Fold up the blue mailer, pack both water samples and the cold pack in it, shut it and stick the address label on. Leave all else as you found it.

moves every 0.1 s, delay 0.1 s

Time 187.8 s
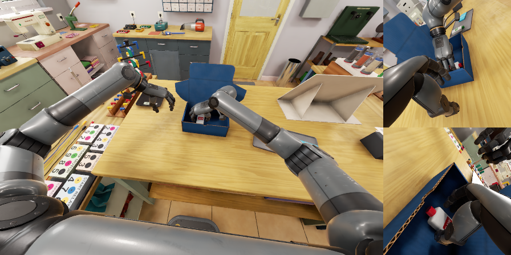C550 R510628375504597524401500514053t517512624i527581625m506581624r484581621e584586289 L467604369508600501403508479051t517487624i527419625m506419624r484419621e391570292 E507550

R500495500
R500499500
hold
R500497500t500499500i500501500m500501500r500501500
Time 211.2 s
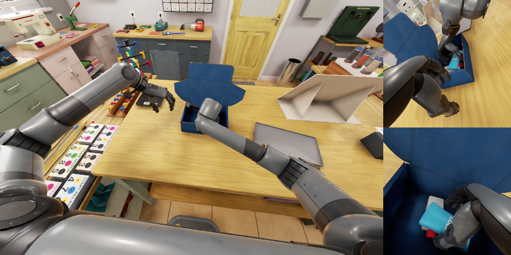C550 R515628373480597511546500589068t517504623i527589624m506589624r484589621e580596283 L467604369508600502403508479051t517487624i527419625m506419624r484419621e391570292 E507550

Rt500501500
R500498500i500499500
R500492500
R500485500
R500481500
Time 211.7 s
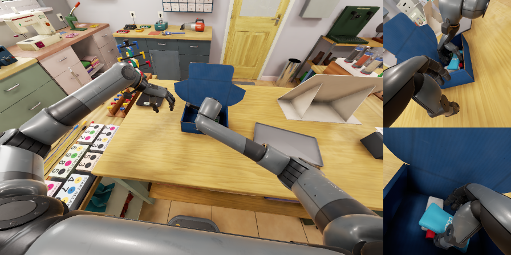C550 R515627373480597511546500589067t517505623i527588625m506589624r484589621e580596283 L467604369508600501403508479051t517487624i527419625m506419624r484419621e391570292 E507550

R501482500
R500489500
hold
R500500500
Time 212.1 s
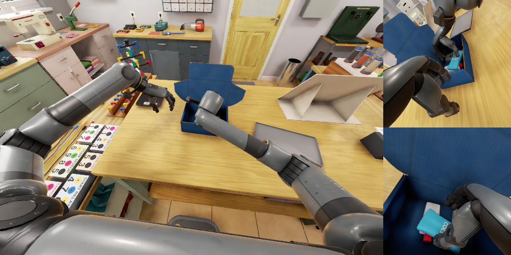C550 R515620373480597511546500589067t517505623i527588625m506589624r484589621e580594285 L467604369508600502403508479051t517487624i527419625m506419624r484419621e391570292 E507550

hold
hold
Le496488500
Le494476502
Le494473502
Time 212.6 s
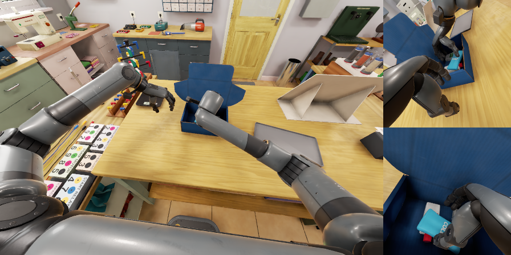C550 R515620373480597511546500589067t517505623i527588625m506589624r484589621e580594285 L467604369508600502403508479051t517487624i527419625m506419624r484419621e390565292 E507550

Le495474501
Le497479501
hold
hold
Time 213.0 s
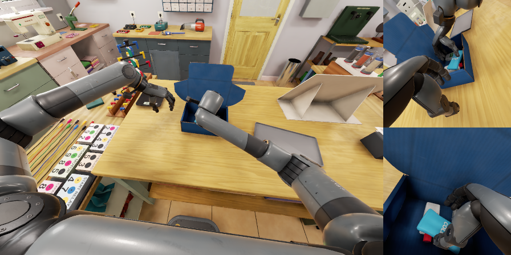C550 R515620373480597511546500589067t517505623i527588625m506589624r484589621e580594285 L467604369508600502403508479051t517487624i527419625m506419624r484419621e388557293 E507550

R502481499500496500500t500503500i500498500m500499500r500499500 L505490502498492498500t500499500i500501500m500501501r500501500
R505465499501492499500t500508500i499493500m500493500r501493500 L510479504497484495500t500495500i500505500m500504501r500505500
R509470497502485499500t500514500i499488500m500488500r501488500e520487499 L513474504497482494500m500505500
R512486496503480499500t500513500i499488500m500488500r501488500e527490492 L513475502497482495500t500495500i500505500m500506500r500505500
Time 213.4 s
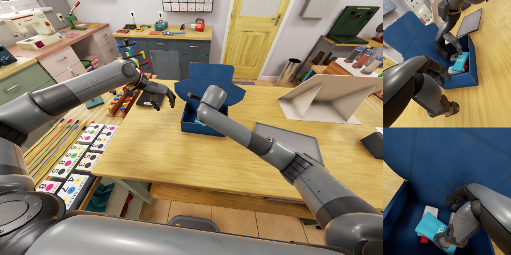C550 R516611373480597510538498593058t517509623i527584625m506585624r484585621e584591285 L470598370513599500407512464047t517485624i526421625m506422625r485422621e388554292 E507550

R514496496503477498500t500501500i500499500m500501500r500494500 L513476504497481495500t500496500i500505500m500505500r500504500
R514499496503476498500t500504500i500498500m500499500r500495500 L513476504496481494500t500492498i500505499m500502499
R514500496503476499500t500501500i500497500m500495500 L512476504496481494500t500499500i500502500m500501500
R514501496504477499500t500503500m500495500 L512476504497481494500t500495499i500504499m500502499r500501500
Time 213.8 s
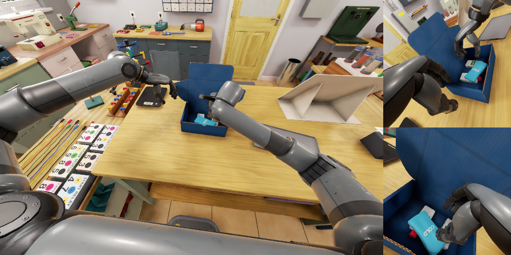C550 R522609371480598508504493600044t517517623i526577625m506579624r485575621e595588279 L476588371521598499422516440034t517478623i526427624m506427624r485426621e386551291 E507550

R514501496504477499500t500503500m500496500 L513475504497481494500t500502500i500499500m500501500e502490501
R513500496503476499500t500504500i500498500m500501500 L514476504496482495500t500501500i500499500
R514500496503476499500t500501500i500499500m500498500 L519475505497482494500
R514501496503476498500t500501500i500499500m500499500 L525476506498483494500
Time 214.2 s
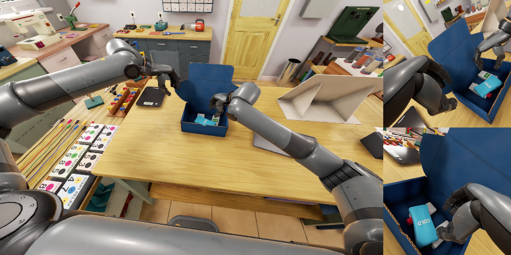C550 R528609370479598507469487594036t517521623i526573625m506574624r485573621e604584274 L482577373528596500443517420034t517478623i526427624m506428624r485427621e388548293 E507550

R514501496503477498500t500499500 L531479506498486494500
R514500497503477499500 L534481507499489495500
R514500496503476499500i500501500 L537481508499490495500
R514500496503476498500 L537481508500490495500
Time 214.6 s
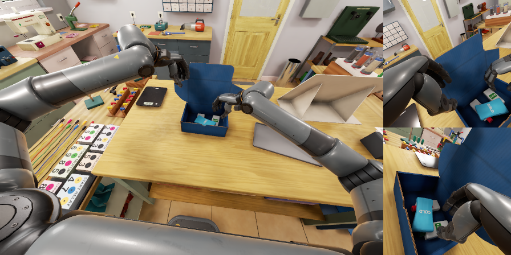C550 R534610368480598505439484577035t517521623i526572625m506573624r485573621e609578272 L496568376536593504461519410035t517479623i526427625m506428624r485427621e397549302 E507550

R514500496503476498500 L537481508500490495500
R513500495503476499500 L537481508500491495500e529497521
R512499496504476499500 L535482511499492494500
R512500496504476499500 L532485517499493493500
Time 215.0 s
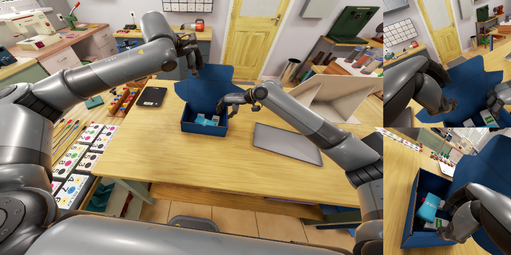C550 R539610366481598504418482554036t517520623i526573625m506573624r485573621e609576273 L510560379541591508474520406035t517479623i526427625m506428624r485427621e406549310 E507550

R513500496503476498500 L522492527499496492500
R512500496503478498500 L511498534499499492500
R507499498502486499500 L503501525500500494500
hold
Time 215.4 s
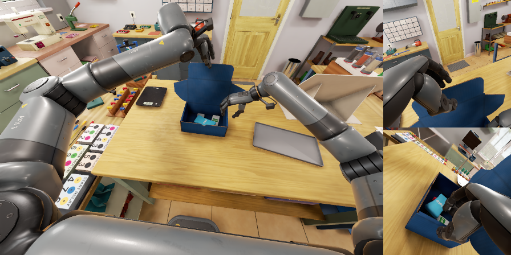C550 R545610364482598504404482519036t517520623i526573625m506573624r485573621e606575277 L521556391551586508483520404035t517479623i526427625m506428624r485427621e419550316 E507550

hold
hold
R501500499500500500500
hold
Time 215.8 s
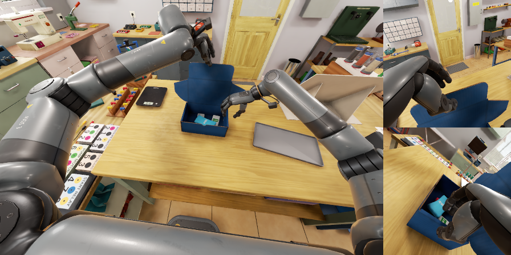C550 R545610364483598503403482518036t517520623i526573625m506573624r485573621e607575278 L521556392552585509483521404035t517479623i526427625m506428624r485427621e419551316 E507550

R499505501 L500504501
R498513500 L500509501500501500500
R497519498 L501514501
R497520498500501500500e500504497 L502516501500501499500
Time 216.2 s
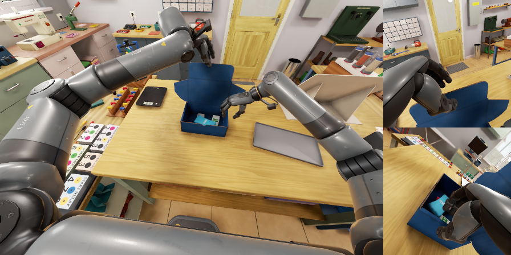C550 R545612364482598503403482518036t517520623i526573625m506573624r485573621e606576277 L521558392552585509482521404035t517479623i526427625m506428624r485427621e418551316 E507550

R497520499 L502515501
R498519499500501500500 L501515501500501500500
R497515498 L501512501
R499507499
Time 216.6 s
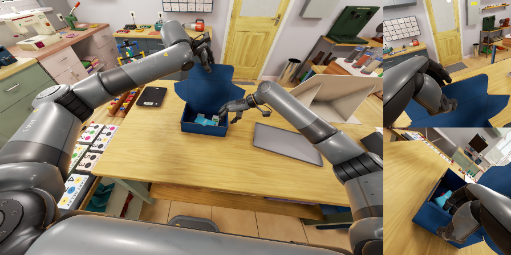C550 R544622364482598503403482519036t517520623i526573625m506573624r485573621e605579276 L522566392552585508481521404035t517479623i526427625m506428624r485427621e418556315 E507550

hold
hold
R500499500
hold
hold
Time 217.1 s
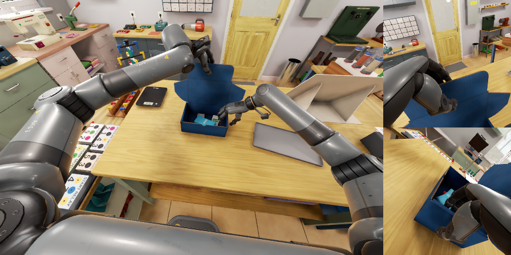C550 R544623364483598503403482519036t517520623i526573625m506573624r485573621e605579276 L522566392552585508481521404035t517479623i526427625m506428624r485427621e418556315 E507550

hold
R499499500
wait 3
Rt500504500i500495500m500495500r500495500 Lt500496500i500504500m500504500r500505500
hold
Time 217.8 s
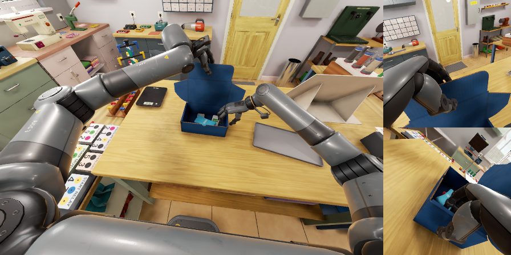C550 R543623364483598503403482519036t517521623i526573625m506573624r485573621e605579276 L522566392552585508481521404035t517479623i526427625m506428624r485427621e418556315 E507550

Rt500504500i500495500m500495500r500495500 Lt500496500i500504500m500504500r500505500
Rt500504500i500495500m500495500r500495500 Lt500497500i500504500m500504500r500505500
Ri500495500m500495500r500495500 Lt500497500i500504500m500504500r500505500
Rt500503500i500495500m500495500r500495500 Lt500497500i500504500m500504500r500505500
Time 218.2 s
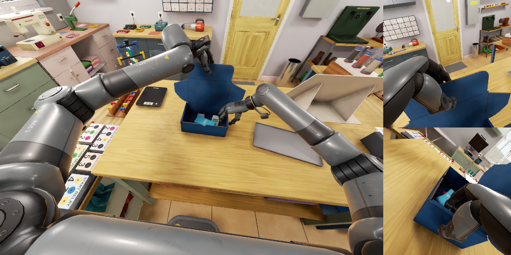C550 R543623364483598503403482519026t517525623i525567625m506567624r486567621e605579276 L522566392552585508481521404026t517475623i525432625m506433624r486433621e418556315 E507550

Rt500504500i500495500m500495500r500495500 Lt500497500i500505500m500504500r500505500
Ri500495500m500495500r500495500 Lt500497500i500505500m500504500r500505500
Rt500504500i500495500m500495500r500495500 Lt500496500i500505500m500504500r500505500
Rt500504500i500495500m500495500r500494500 Lt500496500i500505500m500504500r500505500
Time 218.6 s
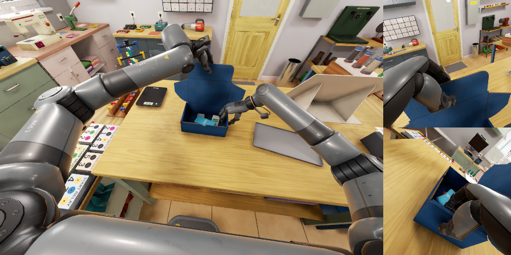C550 R543623364483598503403482519014t517529623i525560625m506560625r486560621e605579276 L522566392552585508481521404016t517471623i525438625m506438624r486440621e418556315 E507550

Rt500504500i499495500m500495500r500494500 Lt500496500i500505500m500504500r500505500
Rt500504500i499494500m500495500r500499500 Lt500496500i500505500m500504500r500505500
Rt500501500i500497500m500499500r500498499 Lt500496500i499505500m500504500r500505500
Rt501508498i500497498m500499499r500497499 Lt500496500i499506500m500505500
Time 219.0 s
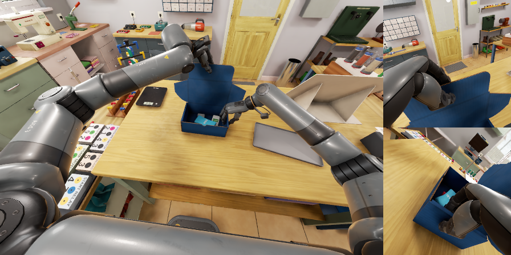C550 R543623364483598503403482519007t517531624i524555625m506555625r487557622e605579277 L522566392552585508481521404006t517466623i524444625m506443624r487446621e419556315 E507550

Rt501515495i500494496m500497497r500497499 Lt500496500m500505500
Rt502519493i499491496m500495497r500497499 Lt500499500i500502499m500502500
Rr500496498 Lt501494498i500505498m500500499r500503500
R500499500500501500500t502517494m500495498 Lt501487495i499508496m500501498
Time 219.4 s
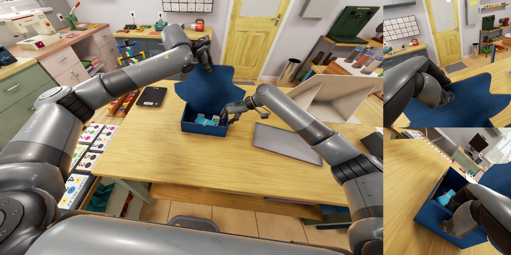C550 R543623364483598503403482519005t517534623i524555624m506556624r487556621e605579276 L522566392552585508481521404001t517464624i524447625m506447625r487449621e418556315 E507550

Ri499490496 Lt502482493i499511495m500503498
Lr500504498
L499500497504500500500i499511496
L498501492511500500500
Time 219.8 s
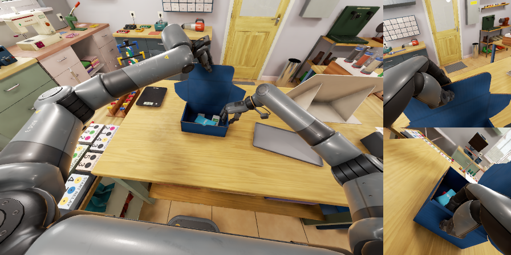C550 R543623364483598503404482519005t517534623i524554624m506555624r487556621e605579276 L522566392552585509481522404000t517462623i524447625m506448623r487450621e418556315 E507550

L497502488516499499500e485514491
L497502486517499499500i499512495
R500500500 L498504486518498500500
L498505486518498501500
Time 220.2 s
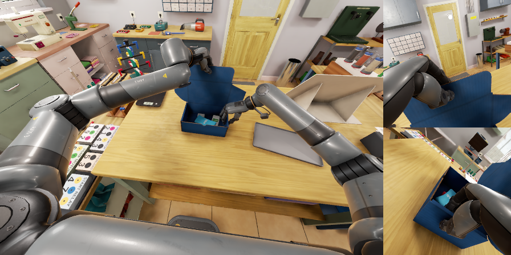C550 R543623364483598503404482519005t517534623i524554624m506555624r487556621e605579277 L521566388553580528482543411000t517462623i524447625m506448624r487450621e412564311 E507550

L499506487518498501500
L499508488518497501500
L499510488517497501500
L499513489517496501500e500528487
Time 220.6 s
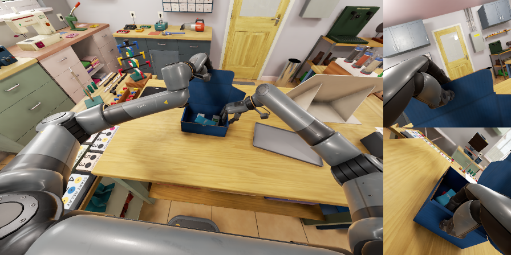C550 R544623364483598503404482519005t517534623i524554624m506555624r487556621e605579277 L520568383551569551485565425000t518461623i524446625m506447624r487450621e411575307 E507550

L499516491517496501500t500486495i499514495
R500500500500500500500 L500519492517495502500
L500524495515494503500
L501528498513492503500m500505498r500506497
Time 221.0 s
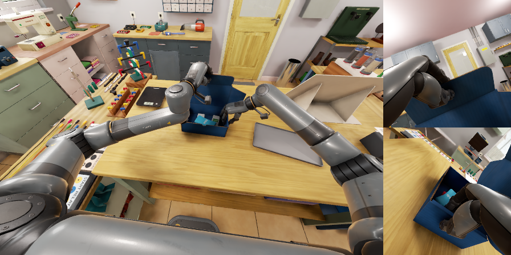C550 R544623364483598504403483519005t516534623i524554624m506555624r487556621e605579277 L520571379547554570489582444000t518460622i524445626m506446624r487448622e412587301 E507550

L502531501510491504500
L502530503506491504500m500506497r501509496
L502523503503493503500i499510496e509508499
L501516503
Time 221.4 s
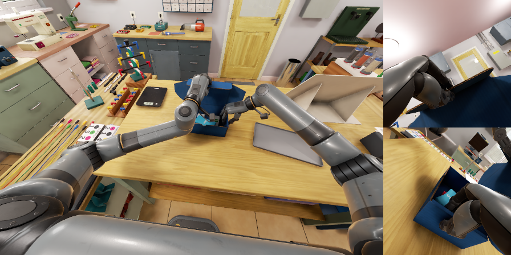C550 R543623364483598503403483519005t516534623i524554624m506555624r487556621e605579277 L520579378537545582491589455001t516464623i524448625m506445624r487445623e416594298 E507550

hold
L500511504496499501500
L500511504
Lt503483494i499510496r501512494
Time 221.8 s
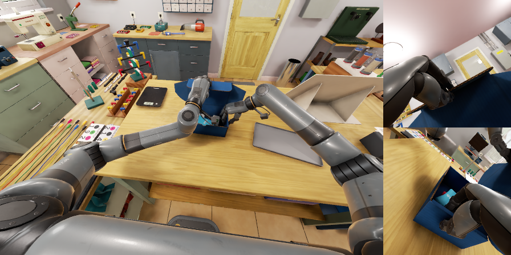C550 R544623364483598504403483519005t516534623i524554624m506555624r487556621e605579277 L520580378536543583491590457001t516464623i524448625m506445624r487445623e416593299 E507550

Rt504525490i499486494m500492496r500495498 L500513502t502491498i500505498m500504499r500506497
R500502501t505530487i499484493m500491496 L501516497495499501500t499500500i500501500m500501500r500500501
R500504501t505531487i499483493m500490496 L501518493494499501500t500501500i500499500m500499500r500499500
R499505501 L502518491493499501500t500500499i500500499m500500499r500500499
R499506501i499483492 L503517494490500502500t501499499i500499499m500501498r500500499
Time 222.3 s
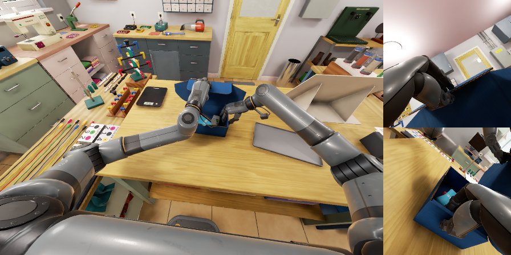C550 R544623364483598504403483519004t517534623i524554625m506555624r487556621e605579277 L520583376535545582491589455011t514469624i524445626m506440626r486440625e416595297 E507550

Rt505530486m500491495 L503519501485502503500t501498499i500499499m500501499
L502519508480503504500t503503499i501489499m500496499r500496497
L501517511478503504500t504507498i502484498m500493498r499491495e498486511
Ri498480491 L501515512477503504500t504505499i502484499m500495498r500498494e497481514
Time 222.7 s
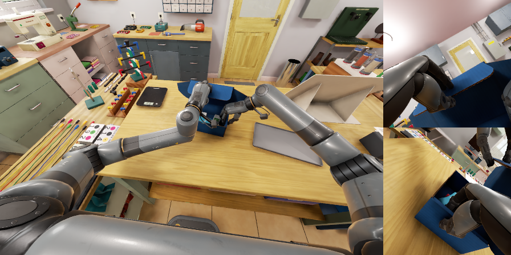C550 R543623365483598504404482520003t518535623i524556625m506554624r487553620e605580278 L520587375534558573486581442023t514476624i525441625m506432626r486432625e415594298 E507550

L500511511479504504500i501493500m500498498r500495497
L500507509480504505500t500500501i500500501r500499500
L500505510481503505500t499497501i500503501m500501500r500500501
L501505511481503505500t499497500m500502501
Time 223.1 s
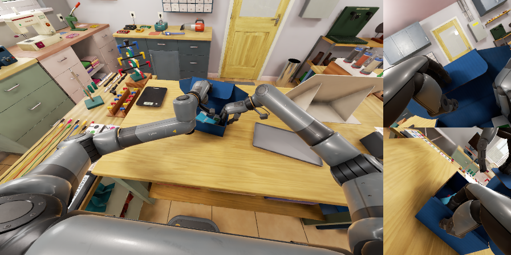C550 R543623364483598504404482520003t518535623i524556625m506554624r487553620e605579277 L520592377533580551477559423037t517481623i526427624m506427623r485427620e415586303 E507550

L501506511481504506500
L499503497483504505500
Rt502529487i498479490r500499500 L495497475486502504500e491481504
L493491459489502504500m500500501e486485499
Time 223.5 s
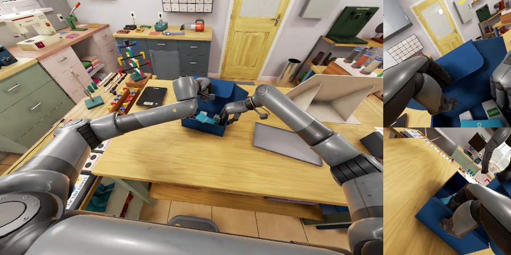C550 R543623364483598504404482520003t518535623i524556625m506554624r487553620e605579277 L519594376527593524468533411032t517477624i526429625m506429624r485429621e414575309 E507550

L491484454491502503500e486488497
L494486465493501502500
L498493484
L500498497
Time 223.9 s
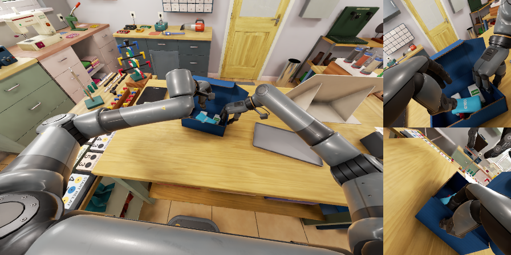C550 R543623364483598504404482520003t518535623i524556625m506554624r487553620e605579277 L516588359524596513465521409032t517478623i526429625m506429625r485429621e410572308 E507550

hold
hold
hold
hold
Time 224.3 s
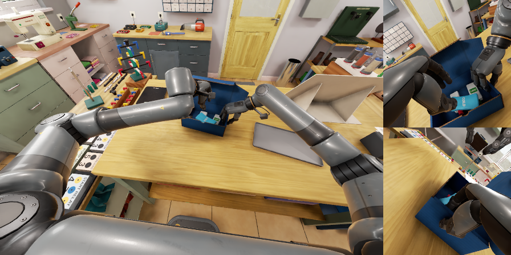C550 R543623364483598504404482520003t518535623i524556625m506554624r487553620e605579277 L516588359524596513465521409032t517477623i526429625m506429625r485429621e410571308 E507550

L501500502
hold
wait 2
R507505498500496500500 L507501494500496500500
R512503495500492500500t501529487 L515501487500491500500
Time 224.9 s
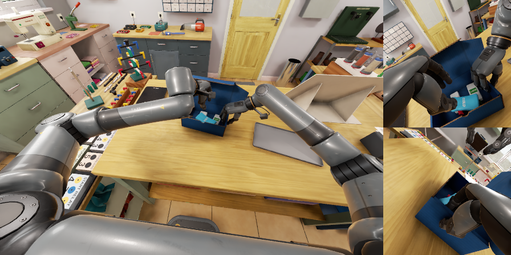C550 R543623364483598504403482519003t518535623i524556625m506554624r487553620e605579277 L516588359523596513466521408032t517477623i526429625m506429625r485429621e412572309 E507550

R516502494499491500500 L519500483500490500500
R516501494499491500500 L519500482500490500500
R516500493500491500500 L518500482500489500500
R514499494500492500500 L516500484500490500500
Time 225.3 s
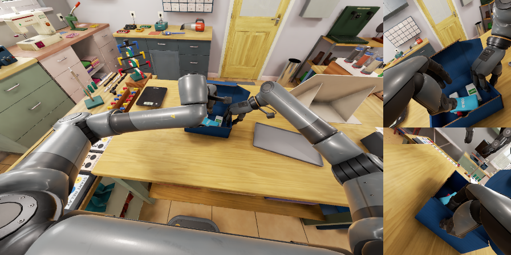C550 R549623361482598501402482507003t517535623i524556625m506555624r487554621e605578277 L523588351522596516480521404032t517477623i526429625m506429625r485429621e422574312 E507550

R508499496500494500500 L510500490500494501500
R503499499
L499500500500500500500
hold
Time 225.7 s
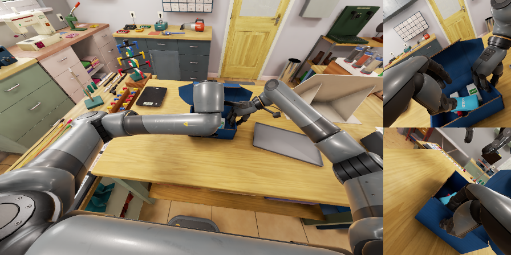C550 R552623360482598500402482500003t517535623i524556625m506555624r487554621e605578277 L527588348520596518488521403032t517477623i526429625m506429625r485429621e426575313 E507550

L499500499
hold
hold
L500501498
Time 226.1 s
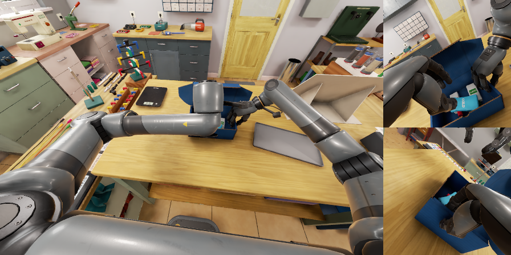C550 R552623360482598500402482500003t517535623i524556625m506555624r487554621e605578277 L527588348520596518487521403032t517477623i526429625m506429625r485429621e426575313 E507550

hold
hold
hold
Rt501523491i499483493m500493497 L490499502499501497500t500502500i500498500m500498500r500498500e485499495
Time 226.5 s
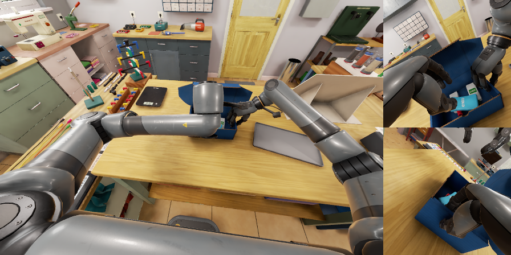C550 R552623360482598500402482500003t517535623i524556625m506555624r487554621e605578277 L527588348520596518487521403032t517477623i526429625m506429625r485429621e426575313 E507550

R500499501t500509497i499493498m500497499r500499500 L479499505499502495500
Rt500499500i500501500m500501500r500501500 L473499506499502494500
R499499501r500501500 L473499507499502493500
R500499501t500499500i500502500m500502500r500502500 L475499507498502493500
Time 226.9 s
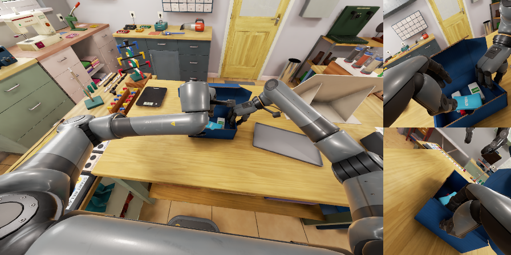C550 R552623360482598500402482500007t517533623i524557625m506556625r487555621e605578277 L519588350527595516487520403035t516479623i526428625m506427625r485427621e413577307 E507550

R501497502t500499500i500502500m500502500r500503500 L476499506498502494500
R501486501t500496500i501506500m500506500r499506500 L476499506499502494500
R500474500t500490500i501512500m500511500r499512500 L475500506499502494500
R500469499t500486500i501515500m500514500r499516500 L475500507499502494500e473495479
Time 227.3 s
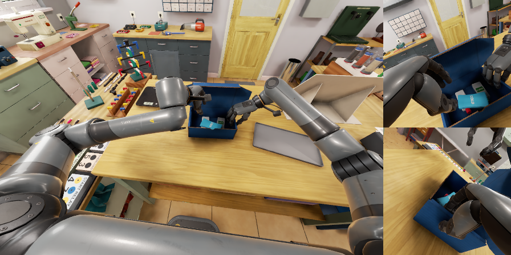C550 R552621361482598500402482500011t517531623i525559625m506558625r486558621e605577278 L510587352536592513485519403035t516479623i526427625m506427625r485427621e404577301 E507550

R501470499499502500500t500490500m500513500 L475499506498502493500
R512477500494511500500r499508500 L475499506498502494500
R524486499489521501500 L476500507499502494500
R529490498486526502500e517489483 L476500507499502494500
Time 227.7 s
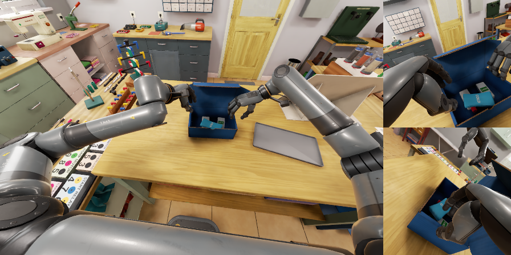C550 R556608360482598496402483512039t517519623i526574625m506574625r485574621e610572275 L498587356546588509484518403035t516479623i526427625m506427625r485427621e391574289 E507550

R529490498486527502500 L477500507498501493500
R529490498486527501500 L476500509498501493500
R528490499487526501500 L476501511498501493500
R527490501487526502500 L478502514497500492500
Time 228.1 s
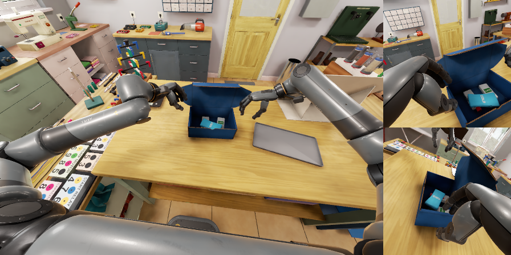C550 R568603359475596484416487552040t517518623i526574625m506575625r485575621e616567268 L488587360555583506484517403035t516479623i526427625m506427625r485427621e383571281 E507550

R525491502487526504500 L481503517497499491500
R522492506489526507500 L485504519497498491500
R518493510490526509500 L488506521496498491500
R513494513492526512500 L491507523495497491500
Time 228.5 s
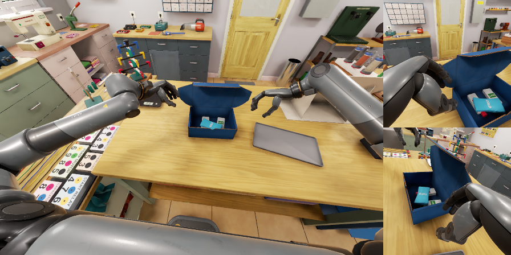C550 R578599361460589479443493582040t517518623i526574625m506575625r485575621e619565263 L481588367565576502487514402035t516479623i526427625m506427625r485427621e382570278 E507550

R509494515494525514500e505498490 L493507523495497491500
R505496517495524515500 L494507523496497491500
R503497518496524516500 L494507523496496491500e506505508
R501497519497525516500 L493507523495496491500e507505509
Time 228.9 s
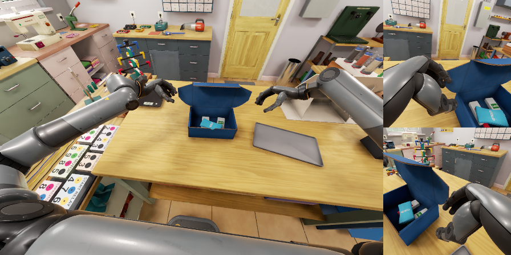C550 R581596368436576491478494597040t517518623i526574625m506575625r485575621e621565259 L478591377575566500493508401035t516479623i526427625m506427625r485427621e385573282 E507550

R501497519497525516500 L493506523495496491500e508507509
R500497519497524517500 L494507523496496491500
R500497518498522516500 L494507521496497492500
R500498511499514510500 L496504513497498495500
